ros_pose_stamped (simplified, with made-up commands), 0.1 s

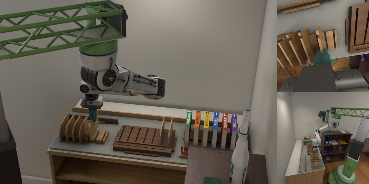R 431 399 134, 0 0 -100, 79 -61 0, 5. Base. Camera -151 -1291 1260, 39 79 -48, 89 -45 0
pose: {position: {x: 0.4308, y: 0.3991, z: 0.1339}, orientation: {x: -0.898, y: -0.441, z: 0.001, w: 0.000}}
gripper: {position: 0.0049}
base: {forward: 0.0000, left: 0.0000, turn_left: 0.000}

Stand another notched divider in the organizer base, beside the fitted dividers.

pose: {position: {x: 0.4750, y: 0.3719, z: 0.1386}, orientation: {x: -0.898, y: -0.441, z: 0.002, w: -0.001}}
gripper: {position: 0.0000}
